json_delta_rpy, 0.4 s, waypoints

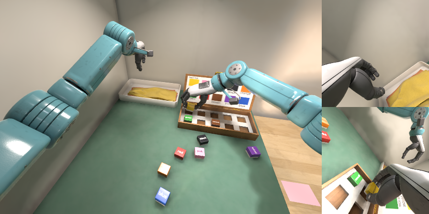R 662 -131 55, 19 14 -97, 17 97 17, 28, tips 15 25 124, 21 69 125, 4 68 126. L 781 87 193, 33 -4 -94, -94 10 -33, 33, tips 15 -23 124, 21 -71 125, 4 -71 125. Base. Head 0 40. Camera 174 0 460, 76 0 -64, 0 -100 0

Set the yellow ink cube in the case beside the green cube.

{"right": {"position": {"x": 1.7, "y": 0.0, "z": -1.7}, "rotation": {"roll": -0.1, "pitch": -0.2, "yaw": -0.1}, "grip": 0.14, "thumb": {"thumb_x": -0.5, "thumb_y": 7.8, "thumb_z": -1.3}, "index": {"index_x": -0.2, "index_y": -3.8, "index_z": -0.9}, "middle": {"middle_x": 0.3, "middle_y": -3.1, "middle_z": -0.8}}, "left": {"position": {"x": 0.2, "y": -0.1, "z": -0.3}, "thumb": {"thumb_x": 0.2, "thumb_y": 0.2, "thumb_z": 0.0}, "index": {"index_x": 0.0, "index_y": -0.1, "index_z": 0.0}, "middle": {"middle_x": 0.0, "middle_y": -0.1, "middle_z": 0.0}}, "head": {"pan": 0.1, "tilt": 0.0}}
